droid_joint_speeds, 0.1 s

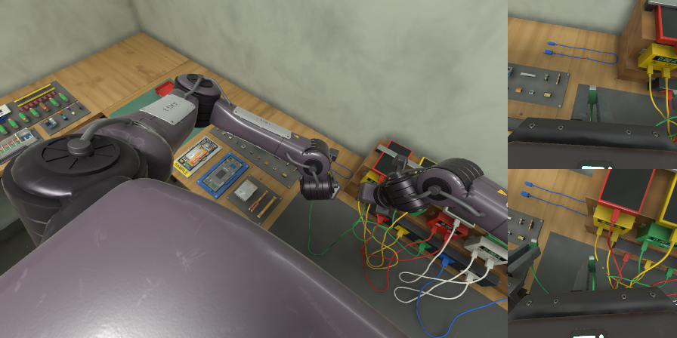R joints 79 30 -101 96 -58 -25 127, 520 -54 992, 32 14 -94, 39 -92 0, 11. L joints 64 33 -96 102 -52 -60 146, 507 83 961, 60 5 -80, 7 -100 0, 14. Torso joints 891. Base. Camera 110 44 1587, 40 33 -85, 63 -78 0

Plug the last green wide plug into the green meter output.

[0.18, 0.60, 0.16, 0.66, -0.43, -0.07, 0.72, 1.00, -0.27, -0.09, 0.50, 0.42, -0.72, -0.53, 0.33, 1.00, -0.009, 0.000, 0.000, 0.00]
